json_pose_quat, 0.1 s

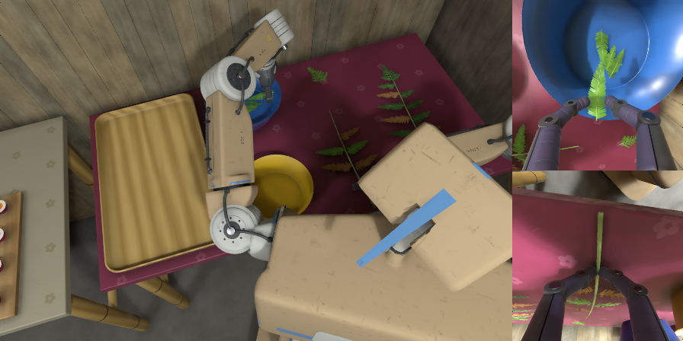R 343 14 17, 34 24 -91, -57 82 0, 0, tips 0 -8 145, 0 8 146. L 545 352 103, 10 3 -99, 87 48 10, 19, tips 0 18 146, 0 -18 146. Base. Camera -167 151 949, 45 17 -88, 25 -97 -6
{"right": {"position": [0.343, 0.014, 0.017], "rotation": [0.205, -0.294, 0.931, 0.066], "gripper": 0.000, "thumb": [0.000, -0.008, 0.145], "index": [0.000, 0.008, 0.146]}, "left": {"position": [0.545, 0.352, 0.103], "rotation": [0.038, 0.511, 0.858, 0.038], "gripper": 0.019, "thumb": [0.000, 0.018, 0.146], "index": [0.000, -0.018, 0.146]}, "base": [0.000, 0.000, 0.000]}

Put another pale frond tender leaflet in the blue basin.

{"right": {"position": [0.343, 0.015, 0.017], "thumb": [0.000, 0.004, 0.140], "index": [0.000, -0.011, 0.136]}, "left": {"position": [0.553, 0.388, 0.071], "rotation": [0.041, 0.504, 0.862, 0.044], "gripper": 0.004, "thumb": [0.000, 0.011, 0.143], "index": [0.000, -0.008, 0.143]}}
